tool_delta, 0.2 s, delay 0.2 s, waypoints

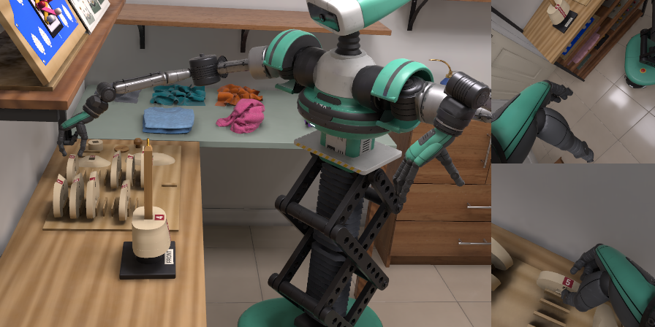R -507 803 1795, 2 96 -27, -100 0 -8, 19, tips 15 23 124, 15 70 125, 7 43 74, -10 40 66, -22 39 60. L 419 548 1146, 35 93 -5, 93 -36 -13, 96, tips 15 12 123, 21 -106 124, 4 -106 125, -13 -107 122, -28 -104 102. Base. Camera 910, 2 41 91, 100 -6 0

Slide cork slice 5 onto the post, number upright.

R496500515498500500499t500501500i500499500m500500499r500500499l500500500 L500500500500500499500 B500500500
